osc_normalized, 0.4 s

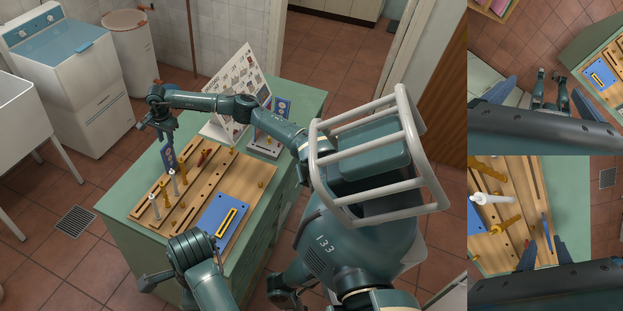R 546 -513 194, 0 0 -100, 86 -51 0, 34. L 391 145 400, 0 0 -100, 0 -100 0, 110. Base. Camera 331 391 1108, -3 -66 -75, -100 5 -1

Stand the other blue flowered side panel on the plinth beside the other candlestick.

[0.002, 0.001, -0.013, 0.000, 0.000, 0.000, 0.38, 0.000, 0.000, 0.000, 0.000, 0.000, 0.000, -1.00, 0.000, 0.000, 0.000]
